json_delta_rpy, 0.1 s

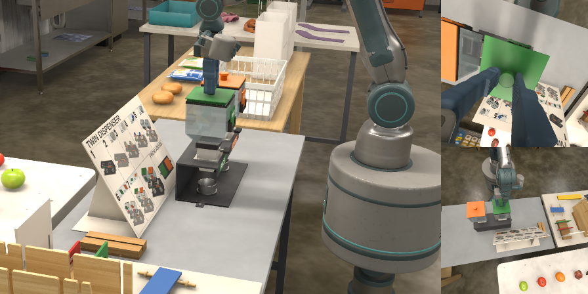R 530 79 344, 1 -9 -100, -18 98 -9, 28. Base. Camera -145 1697 888, 34 -86 -38, -92 -38 4

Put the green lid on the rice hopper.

{"arm": {"position": {"x": -0.1, "y": -0.2, "z": -2.5}, "grip": 0.00}}
